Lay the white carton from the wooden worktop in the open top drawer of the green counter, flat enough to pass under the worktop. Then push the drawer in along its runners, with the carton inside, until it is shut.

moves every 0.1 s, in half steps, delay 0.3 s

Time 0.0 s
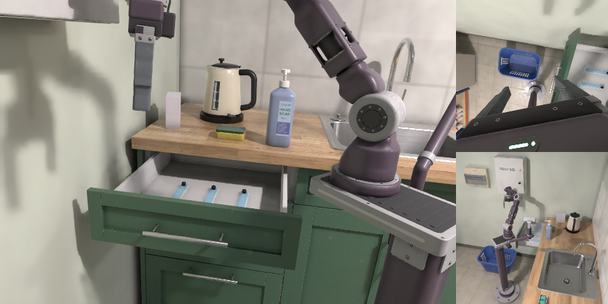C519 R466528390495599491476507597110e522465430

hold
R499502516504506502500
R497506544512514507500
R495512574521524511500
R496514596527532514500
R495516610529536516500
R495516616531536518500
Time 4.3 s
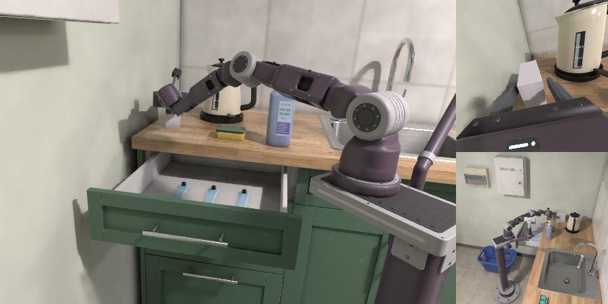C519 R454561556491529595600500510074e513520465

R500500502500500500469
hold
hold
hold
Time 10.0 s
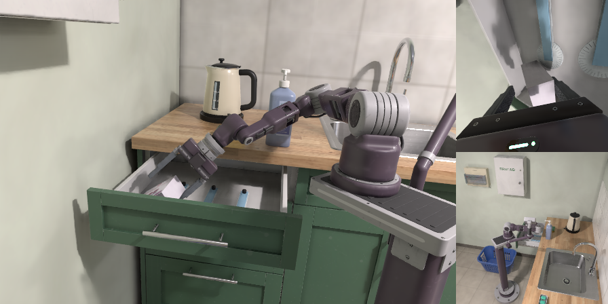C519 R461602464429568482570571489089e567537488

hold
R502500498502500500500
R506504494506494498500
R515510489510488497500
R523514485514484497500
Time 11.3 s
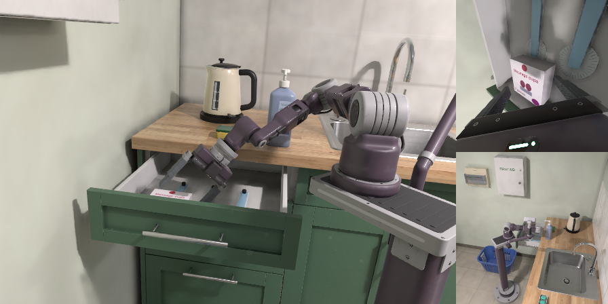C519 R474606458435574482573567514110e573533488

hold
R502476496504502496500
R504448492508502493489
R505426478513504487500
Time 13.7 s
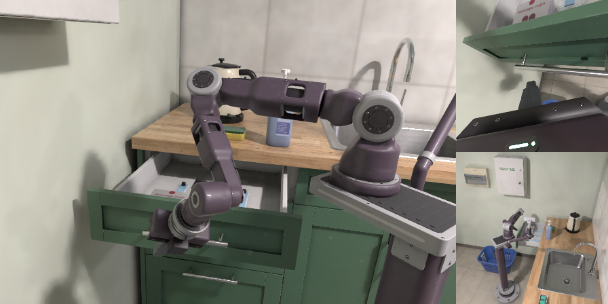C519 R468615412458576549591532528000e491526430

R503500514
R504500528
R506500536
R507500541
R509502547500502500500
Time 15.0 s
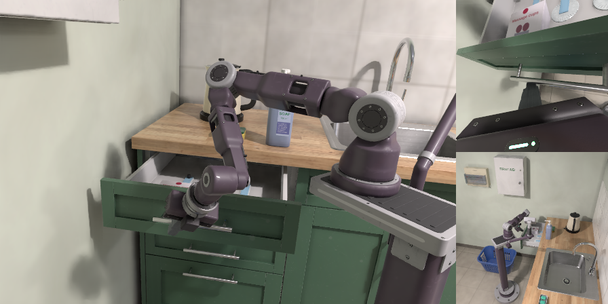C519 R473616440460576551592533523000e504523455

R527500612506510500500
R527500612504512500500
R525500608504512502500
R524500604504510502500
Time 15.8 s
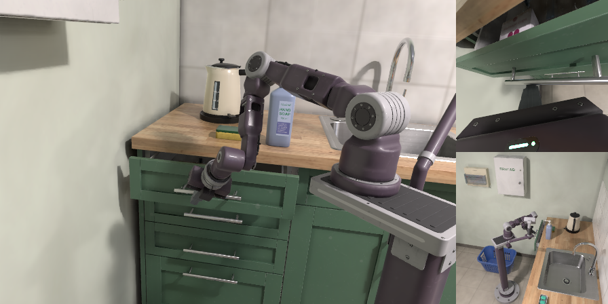C519 R483617483466573559593534512000e529518476

R514498559504506500500
R511498547504506502500
R510496537
R508498529502504500500
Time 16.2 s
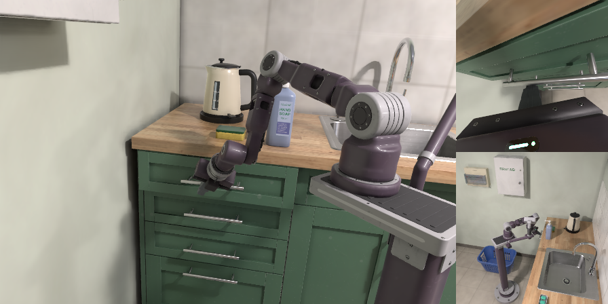C519 R486617499468572561594534508000e536517480

R505498522
R501498512
hold
hold
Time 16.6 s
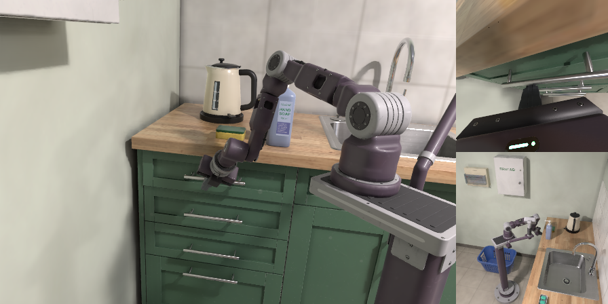C519 R488617506470571563594535506000e538517481

R497490480502500502515
R493480455502500502540
R488466433500500500540
R488456429500502500540
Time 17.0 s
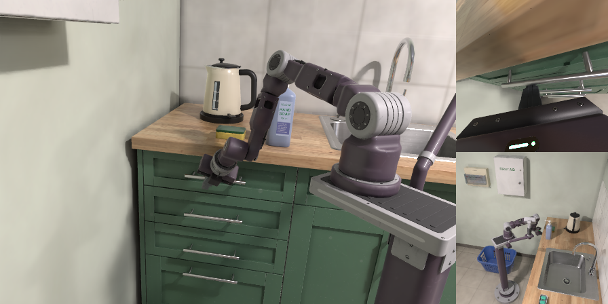C519 R488617506470571563594535506000e538517480

R488446433500502500540
R490444441500500498540
R491446447500500498540
R493450453500500500539
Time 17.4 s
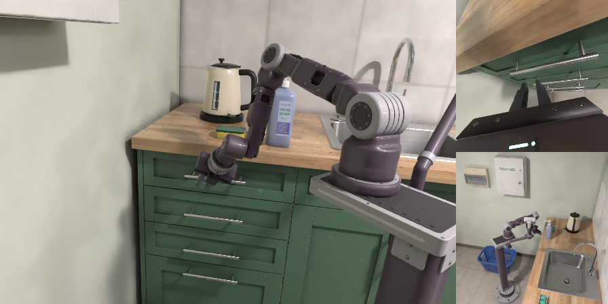C519 R486609493469571564593536506042e531509476

R494460464
R496470474
R497484486
hold
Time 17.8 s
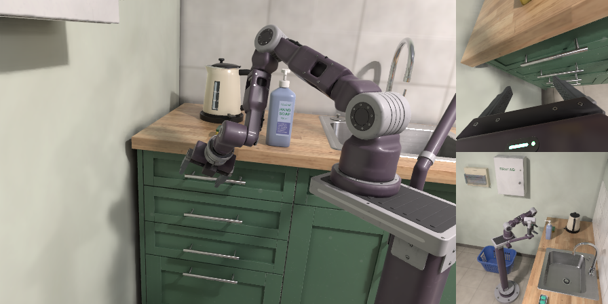C519 R485598482469571564593535506110e527499470

hold
hold
hold
hold
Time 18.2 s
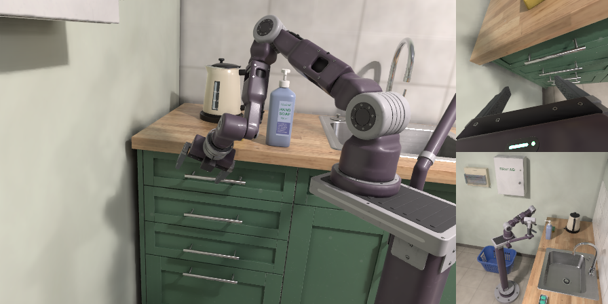C519 R484595480469571564593535506110e527497468

hold
hold
hold
hold
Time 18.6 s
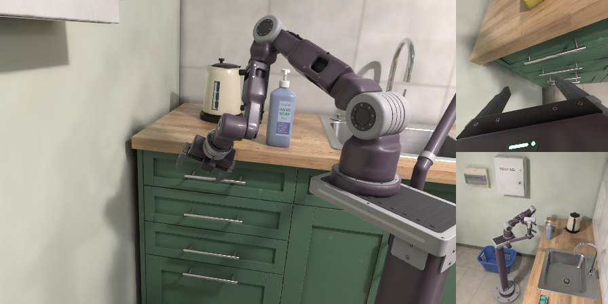C519 R484595480469571564593535506110e527497468

hold
hold
hold
hold
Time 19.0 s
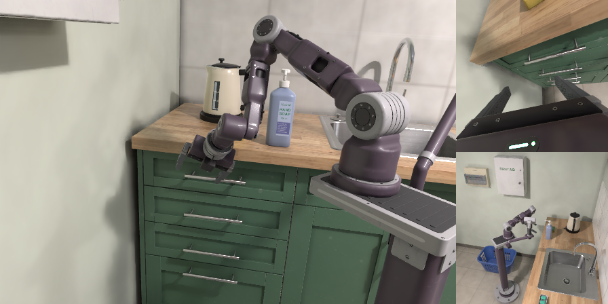C519 R484595480469571564593535506110e527497468

done
